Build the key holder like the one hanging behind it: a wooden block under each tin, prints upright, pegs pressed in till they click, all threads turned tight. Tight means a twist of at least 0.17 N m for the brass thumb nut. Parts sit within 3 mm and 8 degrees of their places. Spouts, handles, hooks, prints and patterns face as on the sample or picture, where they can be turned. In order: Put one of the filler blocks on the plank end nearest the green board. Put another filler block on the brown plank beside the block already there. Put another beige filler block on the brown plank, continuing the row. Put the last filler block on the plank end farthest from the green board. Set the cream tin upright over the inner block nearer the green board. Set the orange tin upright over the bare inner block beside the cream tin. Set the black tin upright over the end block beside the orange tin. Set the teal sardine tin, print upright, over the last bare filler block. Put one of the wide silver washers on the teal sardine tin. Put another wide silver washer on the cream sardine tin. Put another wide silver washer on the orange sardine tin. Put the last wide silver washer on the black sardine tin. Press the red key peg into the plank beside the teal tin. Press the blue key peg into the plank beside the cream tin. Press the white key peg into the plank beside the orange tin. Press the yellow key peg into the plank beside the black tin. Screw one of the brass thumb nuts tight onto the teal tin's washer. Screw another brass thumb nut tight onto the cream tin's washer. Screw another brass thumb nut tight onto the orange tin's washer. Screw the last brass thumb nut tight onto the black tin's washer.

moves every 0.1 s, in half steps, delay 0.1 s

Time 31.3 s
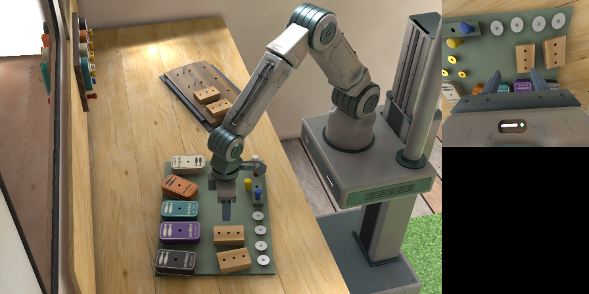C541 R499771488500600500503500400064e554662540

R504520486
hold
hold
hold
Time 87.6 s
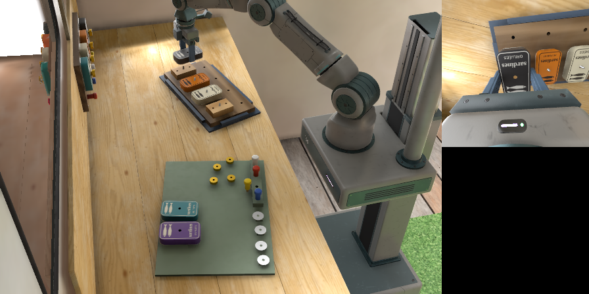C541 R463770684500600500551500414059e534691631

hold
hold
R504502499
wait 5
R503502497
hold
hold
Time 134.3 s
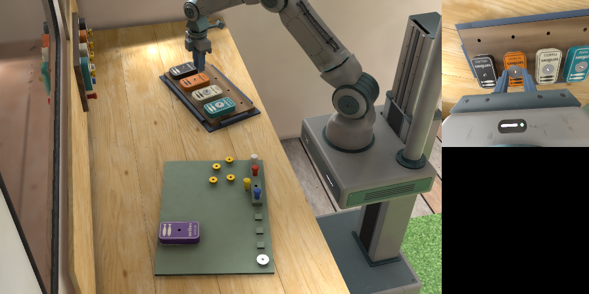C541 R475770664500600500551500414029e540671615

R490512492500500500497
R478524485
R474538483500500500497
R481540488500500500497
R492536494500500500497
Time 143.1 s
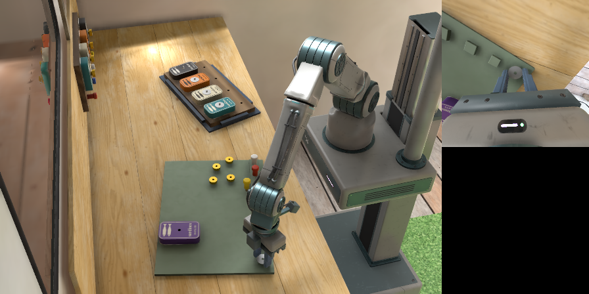C541 R522787465500600500561500421030e559668525

R494410535
R485420564
R480444591
R473470608501502499500
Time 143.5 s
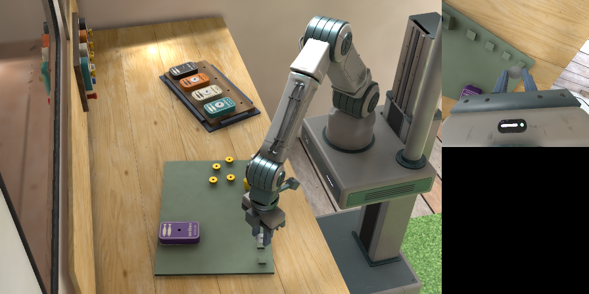C541 R520770474499600499561500421031e563658538

R472488615
R473498616501502499500
R473502616
R472502618500502500500
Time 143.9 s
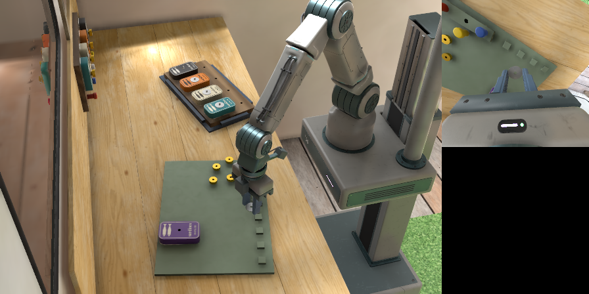C541 R514767498500600500560500420031e565653550

R472502618
R472500618501502501500
R472500615501504501500
R472502615
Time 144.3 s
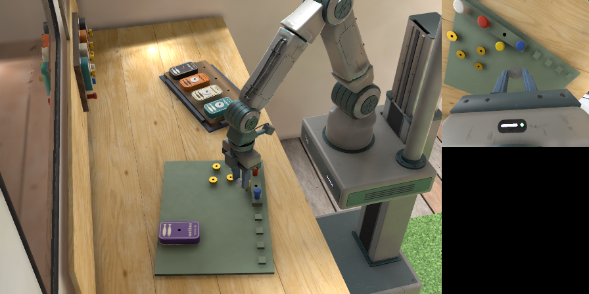C541 R507767521500600500560500420031e566649560

R472502618
R473500616500502500500
R473500616
R473502616500502500500
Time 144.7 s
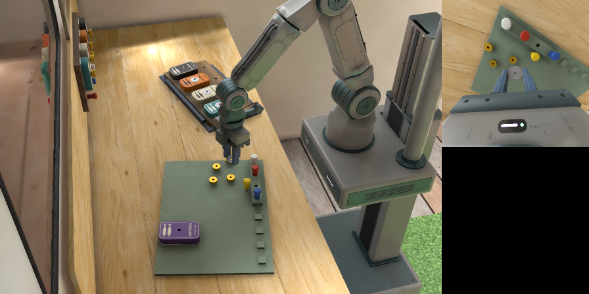C541 R501767545500600499558500419031e566648568

R470502616501502499500
R470500616
R473500616500502500500
R473500616501504501500
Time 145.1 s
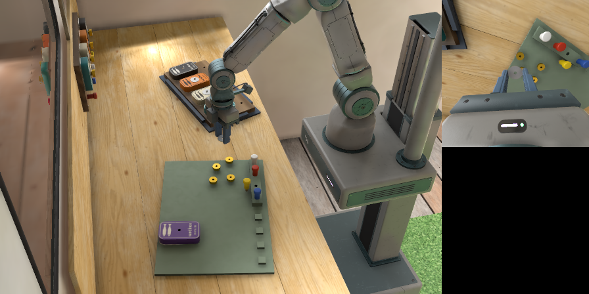C541 R494767568500600500557500418031e563649575

R472502618
R470502616500502500500
R472500615500502500500
R473500616
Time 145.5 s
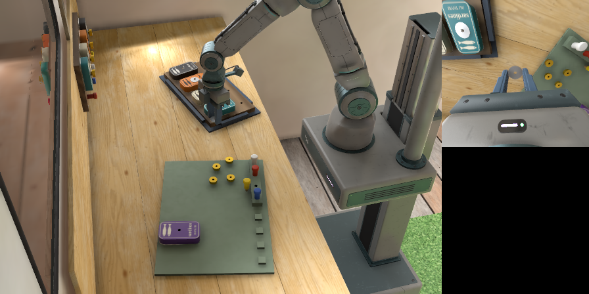C541 R488767592500600500555499417031e557651583

R472500615501502501500
R472502618500504500500
R472502618
R472502615
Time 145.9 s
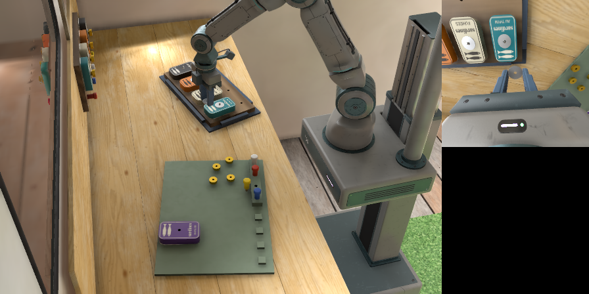C541 R482767616501600500554500416031e550656592

R472500615501502501500
R473500616
R473500616501502501500
R472500615
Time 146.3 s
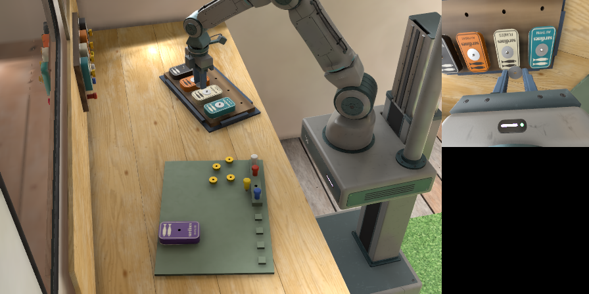C541 R475767640500600500553500415031e543664604

R472500615499502501500
R472502615
R473502616501504501500
R473504611
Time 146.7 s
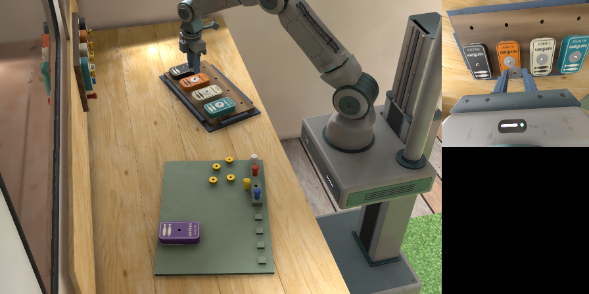C541 R469767663500600499552499415031e536676617

R477506599
R483512577
R489516550
R496512522
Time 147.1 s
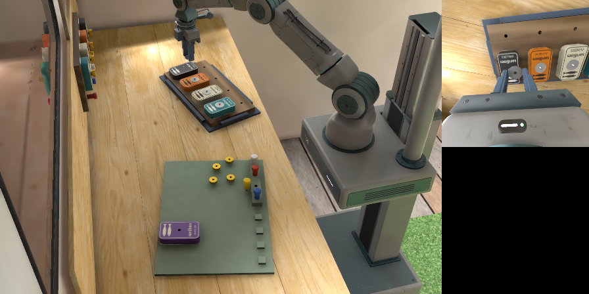C541 R464769682500600500551500414031e532689627

hold
hold
hold
hold
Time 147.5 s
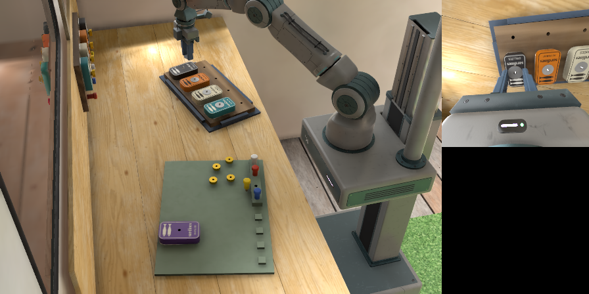C541 R463770684500600500551500414031e532690628

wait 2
R490512492500500500506
R479524486
R475538485
R484540488
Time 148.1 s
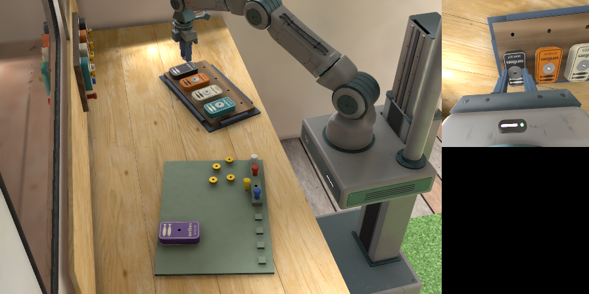C541 R460773682500600500551500414030e529694628

R493536493
R500526497
R503520500
R504516502
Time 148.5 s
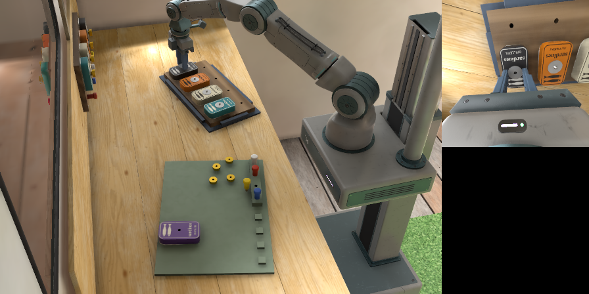C541 R458779681500600500551500414030e528697628

R503512500
R504504499500500500506
hold
hold
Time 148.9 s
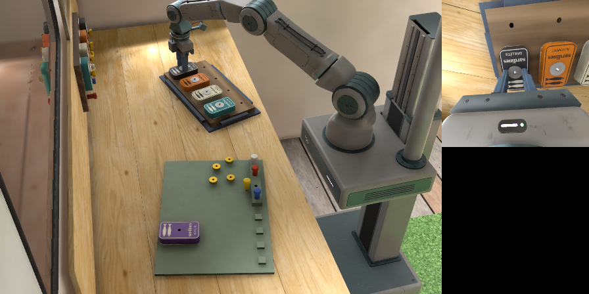C541 R458781681500600500551500414029e528697628

hold
hold
R503502500
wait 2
R503502500500500500515
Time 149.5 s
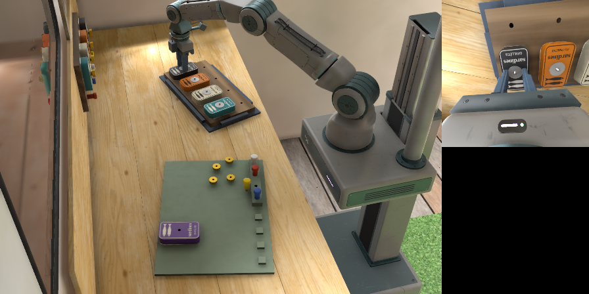C541 R458781681500600500551500414029e528697628

hold
hold
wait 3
R503480500
R506458497
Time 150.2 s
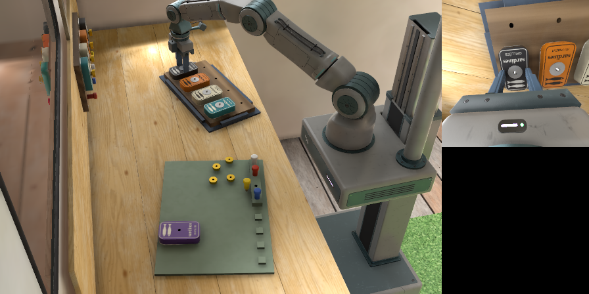C541 R458781681500600500551500414044e528697628

R511446485
R519452467
R530464438
R543476410500500500497
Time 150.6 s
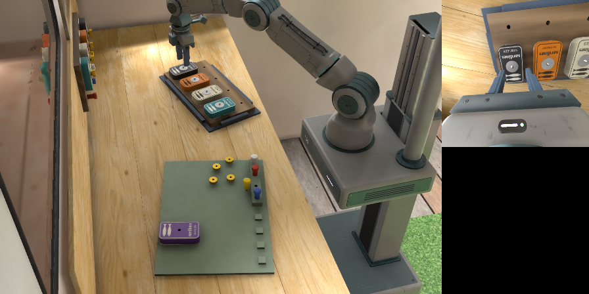C541 R460771677500600500551500414044e531686623

R549488393
R551496392499500501497
R551502392
R552502391499500499496
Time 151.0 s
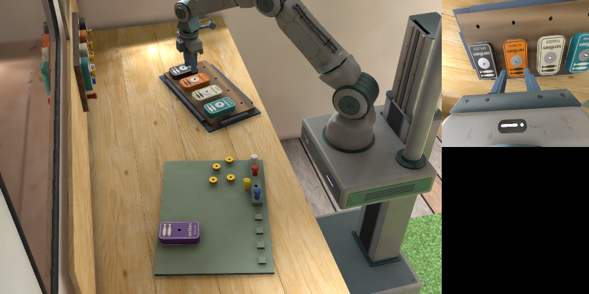C541 R470768656499600500551501414038e540668610

R551502389
R551502392
R549500393
R551500392
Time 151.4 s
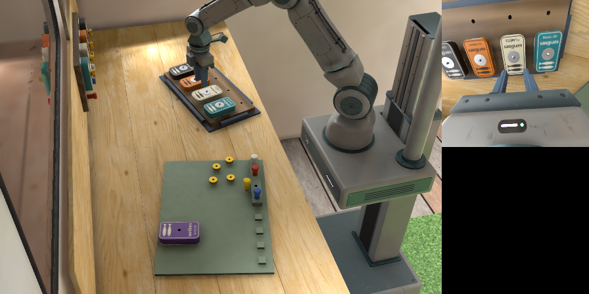C541 R480768633500600500551500414034e549658598

R551502392
R551502392
R549502393
R551502392
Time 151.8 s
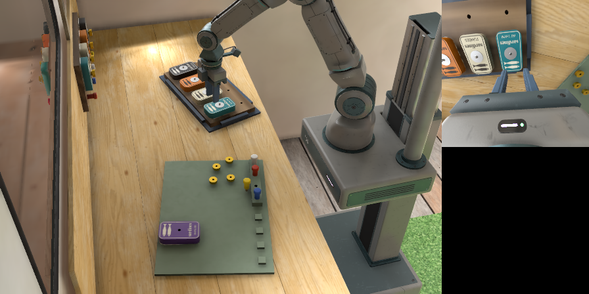C541 R490768611500600500551500414034e558651588

R551502392500500500500
R551500392
R549500393
R551502395
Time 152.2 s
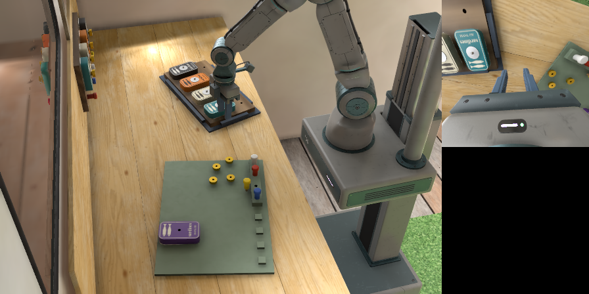C541 R500768589500600500551501414034e567647580

R552502394
R551502392
R549500393
R549502393
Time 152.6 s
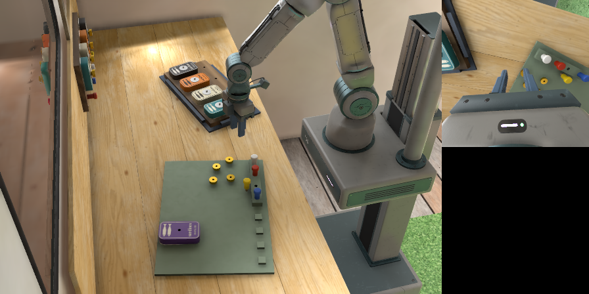C541 R510768567500600500551500414034e575645575

R548504398
R543508407
R533512429
R523514454
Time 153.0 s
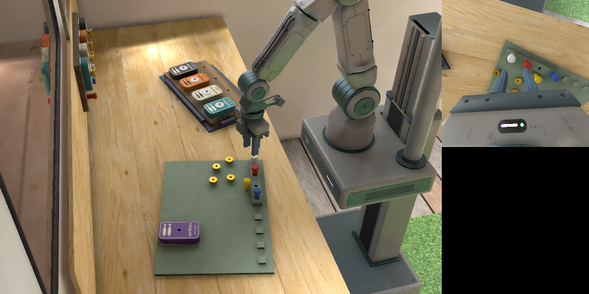C541 R519769547500600500551500414034e577645570

R512512478
hold
hold
hold
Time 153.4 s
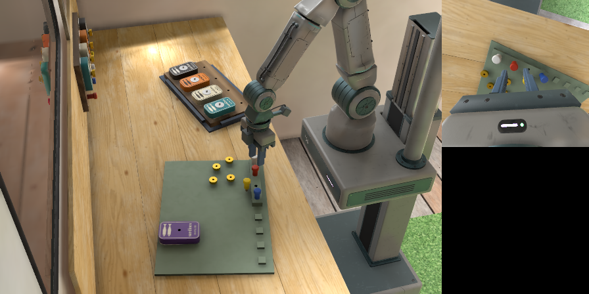C541 R521771543500600500551500414034e576645569

hold
hold
hold
R500518503
R496534504
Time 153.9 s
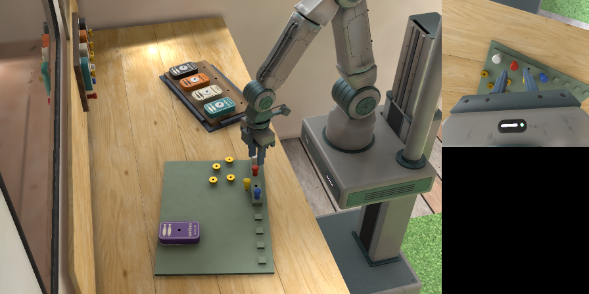C541 R521772543500600500551500414034e575645569

R496550504
R500552503
R504544502
R503530500
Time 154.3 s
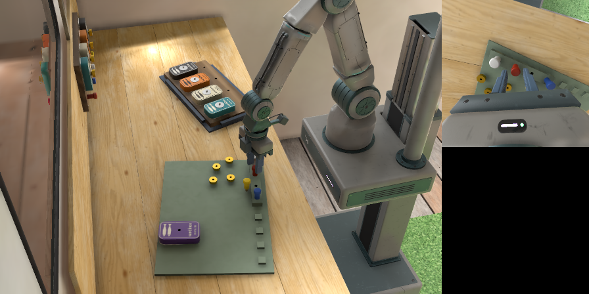C541 R520781543500600500551500414034e567648566

R503516500
hold
hold
R501500501500500500466
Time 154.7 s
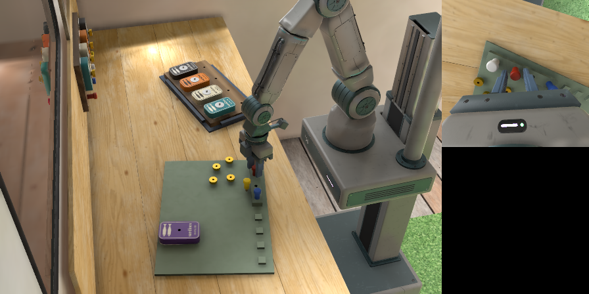C541 R520783543500600500551500414034e565649565

hold
hold
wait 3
R503478500500500500509
R503454500
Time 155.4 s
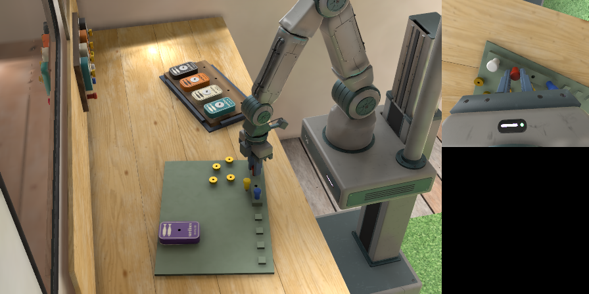C541 R520783543500600500551500414020e566649566

R503426506
R502416517
R498424545
R498446578500500500509
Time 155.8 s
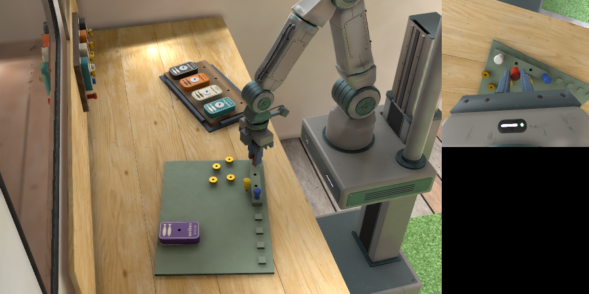C541 R520768545500600500551500414021e580644572

R495470605
R494484613
R493494617
R493500617
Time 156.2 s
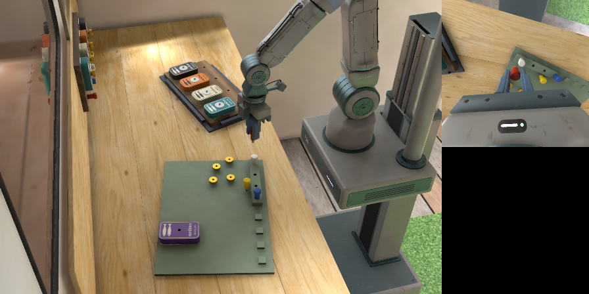C541 R518762566500600499551499414021e586643577

R493502620
R493502620
R494502619
R493502617
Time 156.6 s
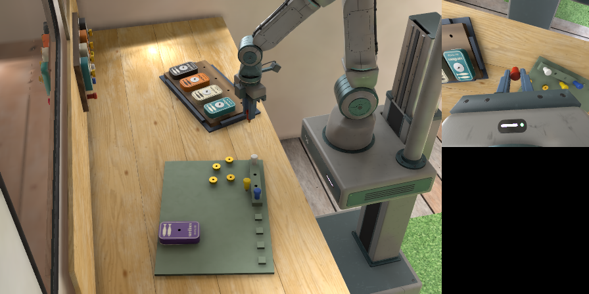C541 R516762590500600500551500414021e583643581

R493502617
R493502617
R491504616
R493510612
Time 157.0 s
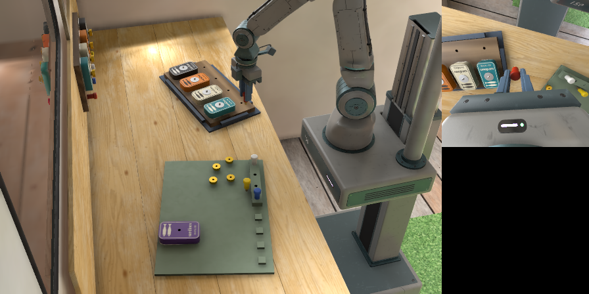C541 R514762614500600500551500414021e576645586

R494528597
R496542579
R498548548
R499544523e448522517
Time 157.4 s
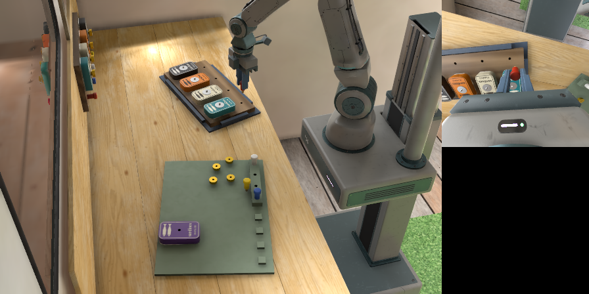C541 R513768633501600500551500414021e565649593

R503528506e464516505
R503512500499500501500e476510500
R503502500
hold
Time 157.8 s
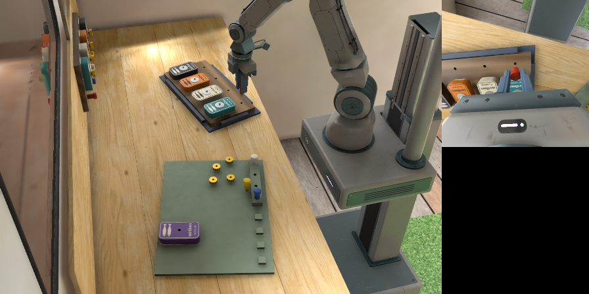C541 R513773634500600500551500414021e562650594

hold
hold
hold
R501516501500500500490
R501532501
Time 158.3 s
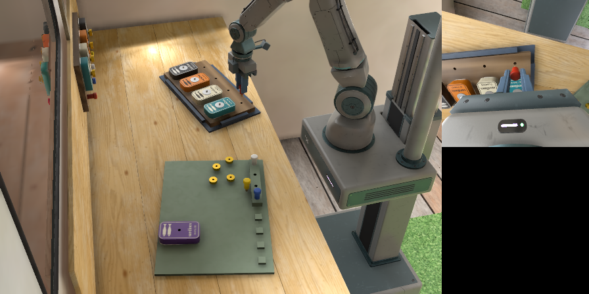C541 R512773634500600500551500414021e562651594

R501538501
R501530501
R501522501
R503518500
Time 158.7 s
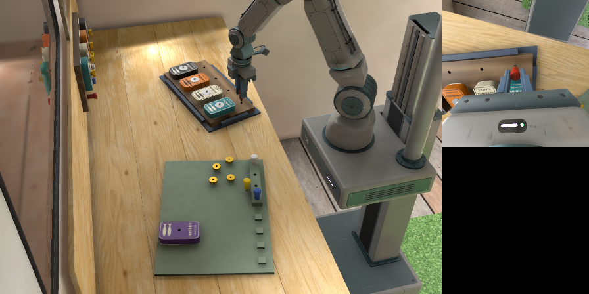C541 R512779634500600500551500414020e558653597

hold
hold
hold
R500514500
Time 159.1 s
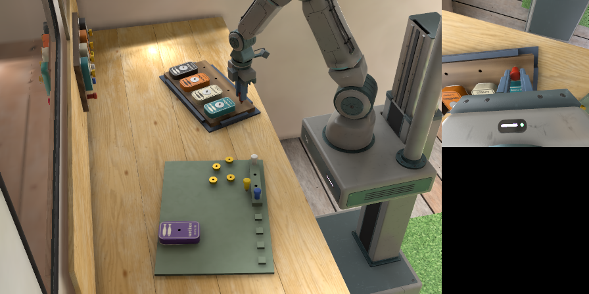C541 R512781634500600500551500414020e557653597

R500526500
R501532501
R501530501
R501526501
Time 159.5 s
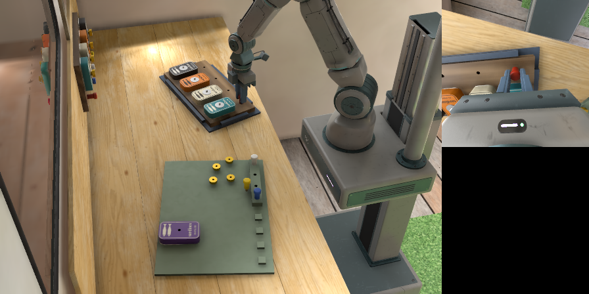C541 R512783634500600500551500414020e555655598

hold
R501526501
hold
R501522501
R501512501
R501500501
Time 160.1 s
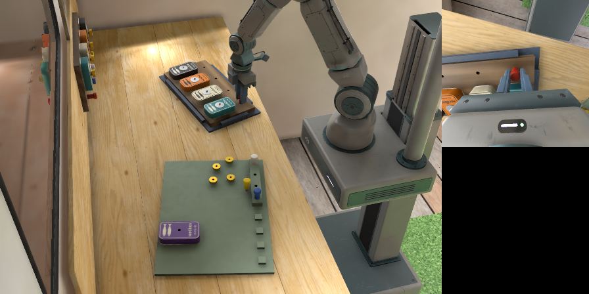C541 R512784634500600500551500414020e555655598

R501498501
hold
hold
R501498501501500501514
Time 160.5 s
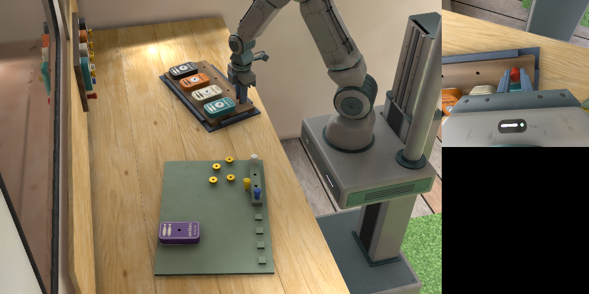C541 R512784634500600500551499414020e555655598

hold
hold
hold
hold
hold
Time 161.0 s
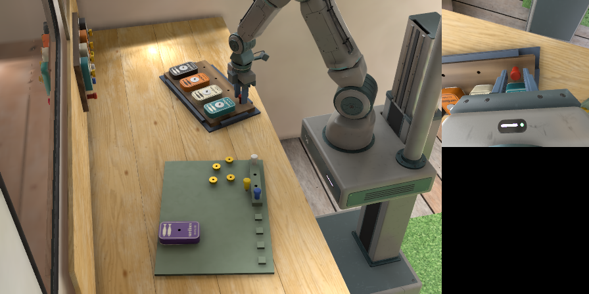C541 R512783634500600500551500414034e555654598

R503480500
R503456497
R504440483
R506440462
